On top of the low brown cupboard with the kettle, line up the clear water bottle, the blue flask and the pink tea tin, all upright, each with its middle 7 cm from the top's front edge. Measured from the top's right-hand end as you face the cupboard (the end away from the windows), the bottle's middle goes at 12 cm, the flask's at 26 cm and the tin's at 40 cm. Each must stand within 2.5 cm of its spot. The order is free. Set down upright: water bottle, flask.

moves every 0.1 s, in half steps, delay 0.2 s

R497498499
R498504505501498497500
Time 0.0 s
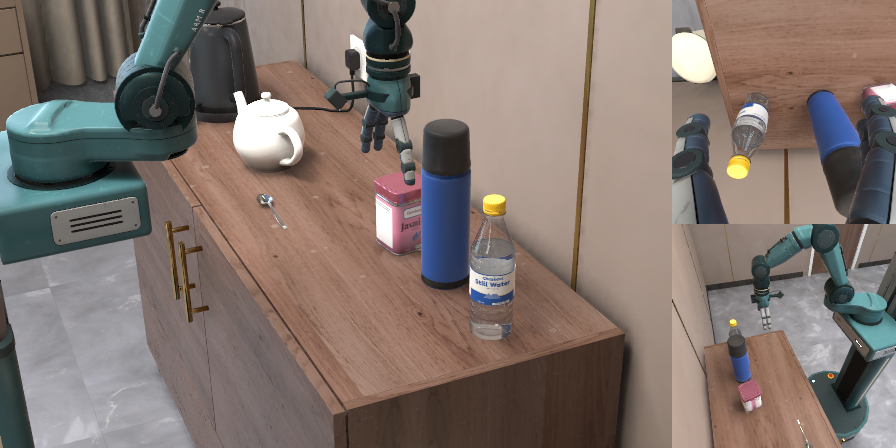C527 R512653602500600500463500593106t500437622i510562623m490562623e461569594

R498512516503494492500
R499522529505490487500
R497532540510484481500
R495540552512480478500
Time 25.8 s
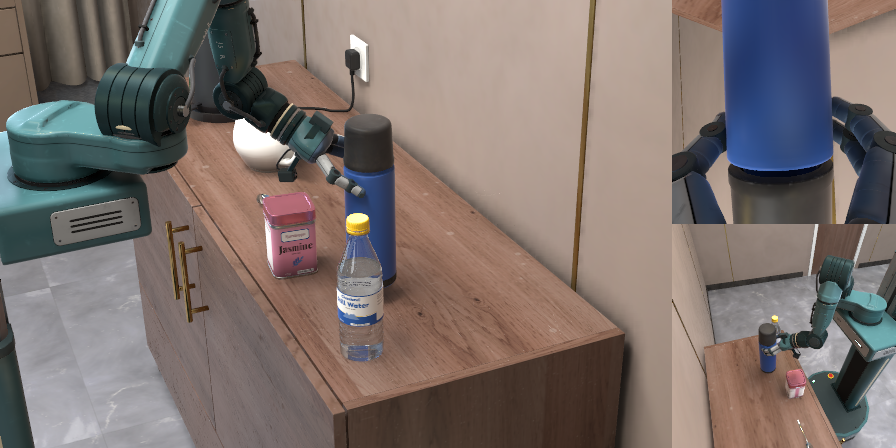C527 R501671625580553474531499595065t500457623i510536623m490536623e450586625

R453528480500504500500
R475522486
R491514493e493512503
hold
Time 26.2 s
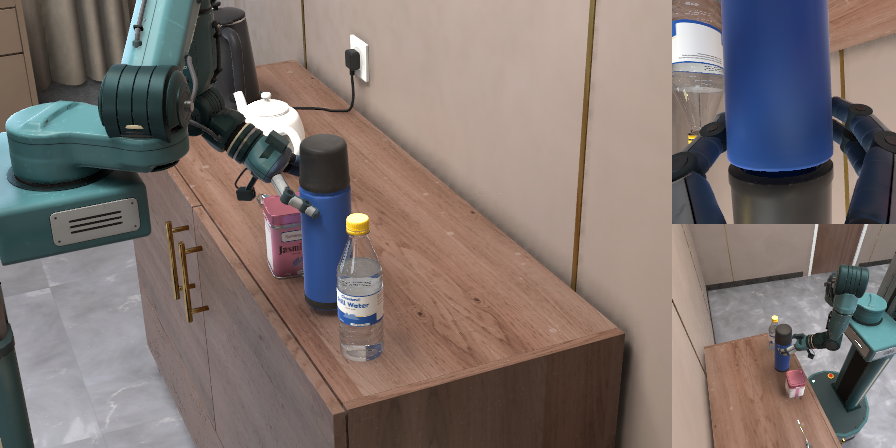C527 R486677620579553471535500594065t500457623i510536623m490536623e440589631

hold
hold
R499498498
hold
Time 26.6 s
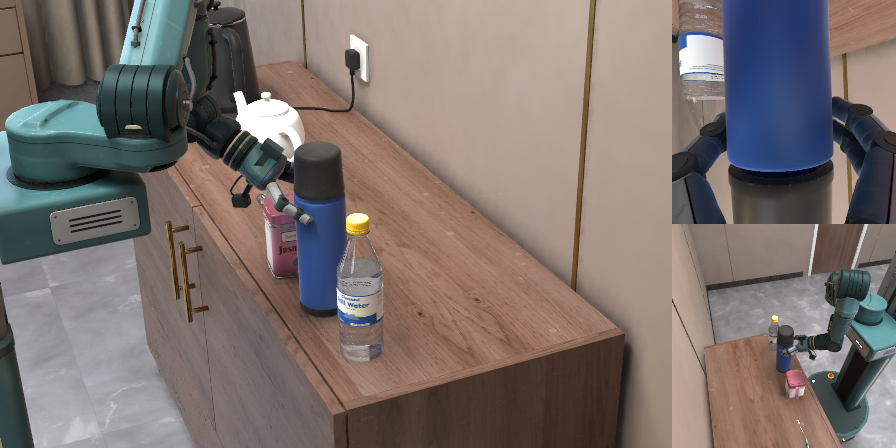C527 R485678619579553470535500594065t500457622i510537623m490536623e440591631

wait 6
Rt500530495i500475496m500475496
R498500496500496500500t500515499i500488499m500488499
R498502496500494500500t500499500i500500501m500500501
Rt500499500i500502500m500502500
Rt500498500i500503500m500503500
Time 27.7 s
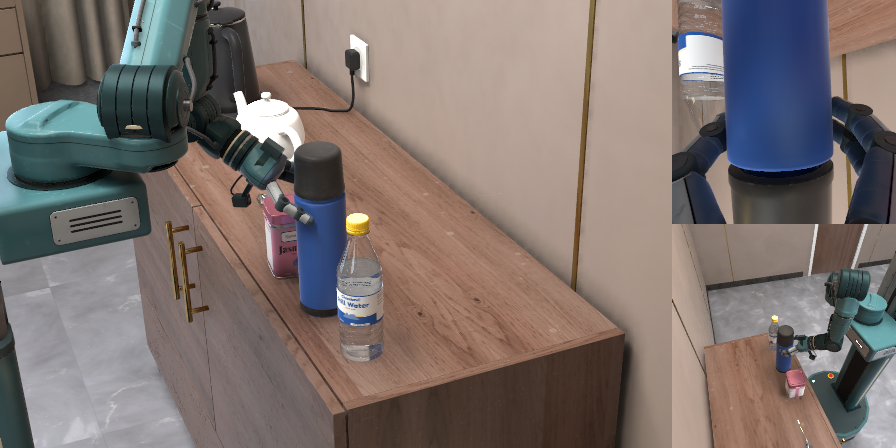C527 R485678619579553471534500594066t500456622i510537623m490536623e440591631

Rt500497500i500503499m500503499
Rt500492500i500510500m500510500
Rt500486500i500517500m500518500
Rt500486500i500517501m500518501
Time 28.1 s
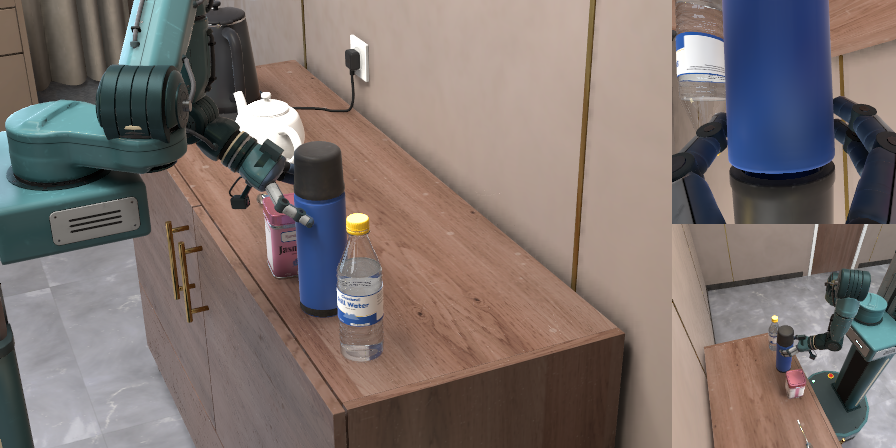C527 R485679619580553472533500594072t500454622i510540623m490540623e439591631

hold
R497498499i500508499m500508499
R492496501t500498500
R476488505
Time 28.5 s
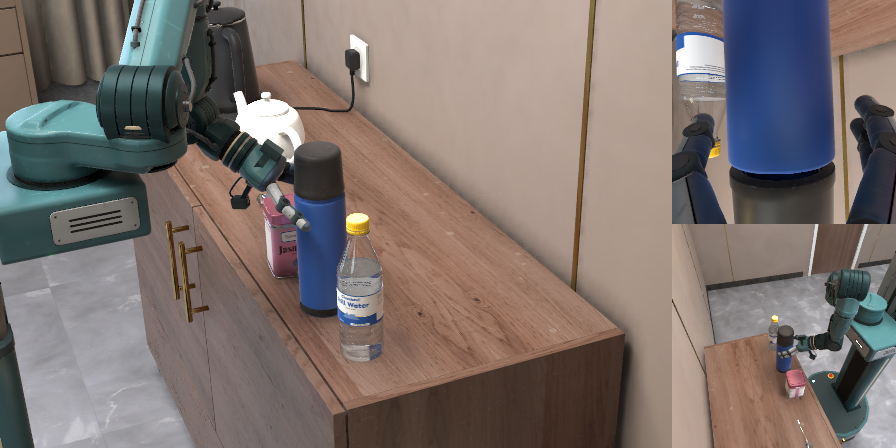C527 R485679619580553472533500594103t500440622i510557624m490558624e439591631

R459480510t500499500i500501500m500501500
R438474519500498500500
R425470522
R426470520
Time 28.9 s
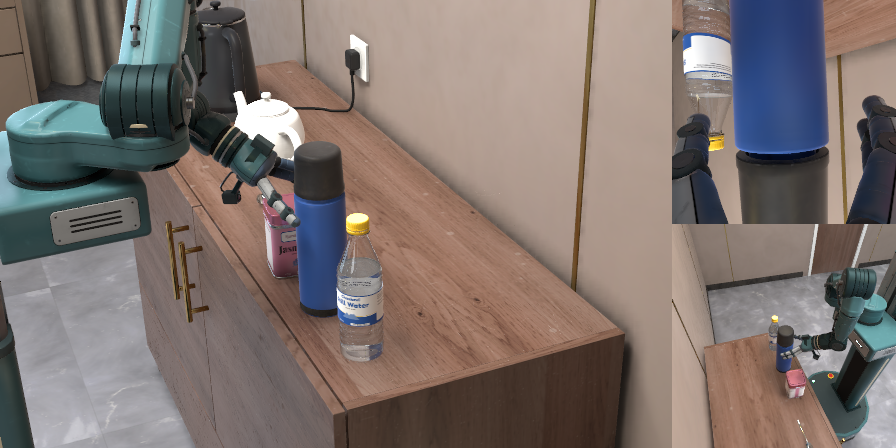C527 R481676621580553472533500594106t500437622i510563623m490563623e435589632

R437474515500498500500
R456482509
R472490505
R486496502
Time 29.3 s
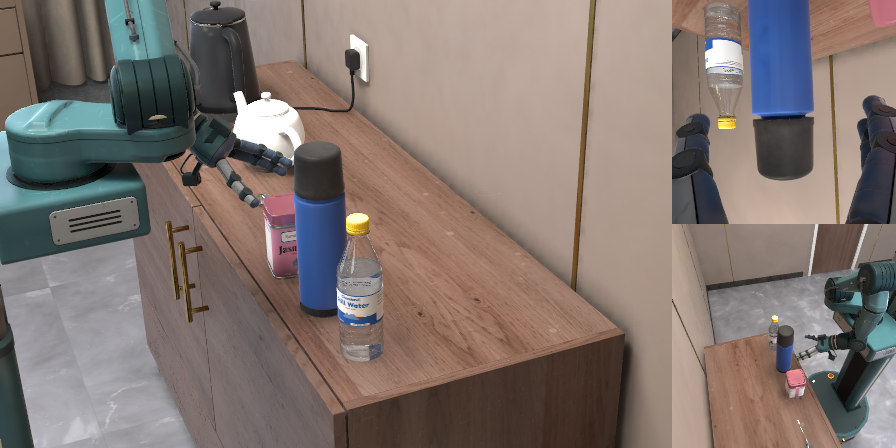C527 R465670626580553474531500595106t500436622i510563623m490563623e422583632

hold
hold
hold
hold
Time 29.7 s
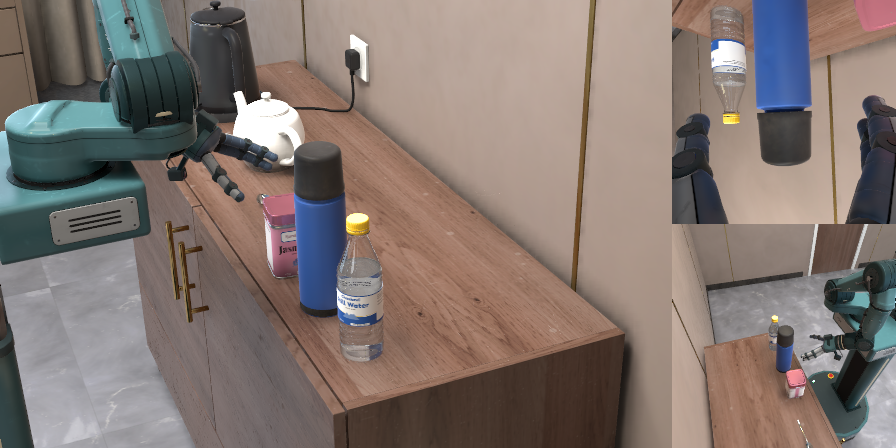C527 R461669627580553474531500595106t500436622i510563623m490563623e419582632

hold
R502500499
hold
hold
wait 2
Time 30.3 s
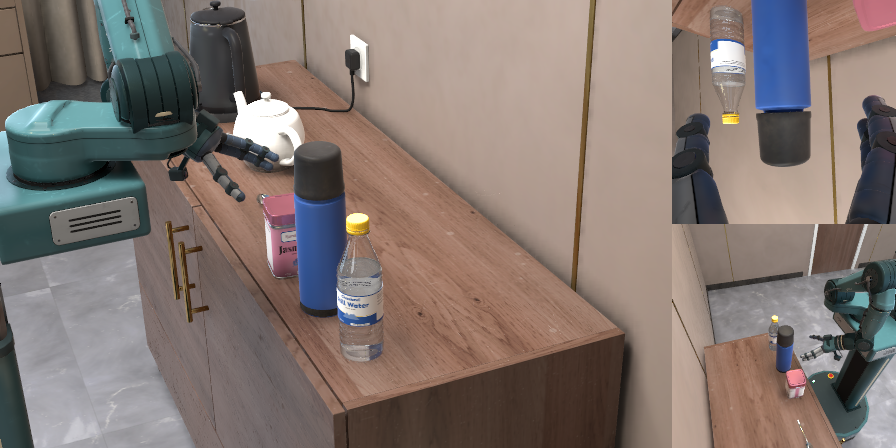C527 R462669627580553474531500595106t500436622i510563623m490563623e420582632

hold
hold
hold
hold
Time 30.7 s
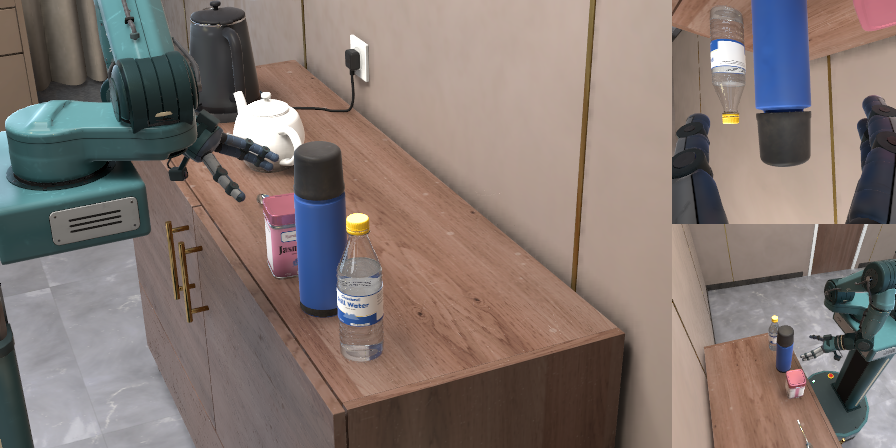C527 R462669627580553474531500595106t500436622i510563623m490563623e420582632

hold
hold
hold
hold
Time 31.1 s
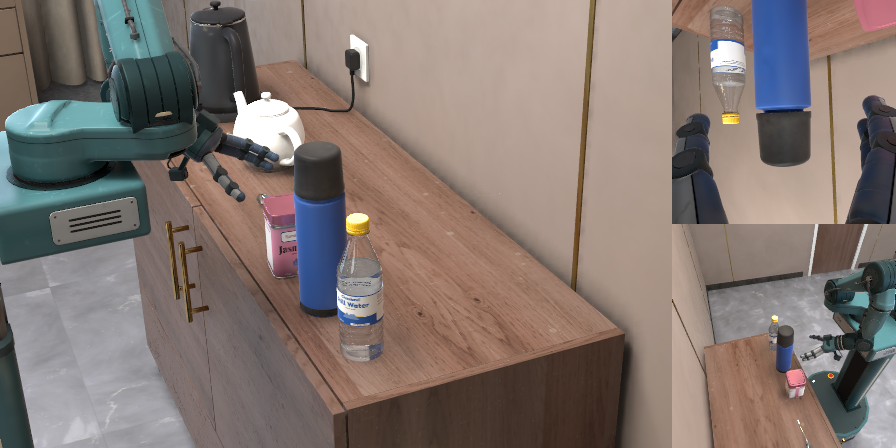C527 R462669627580553474531500595106t500436622i510563623m490563623e420582632

done
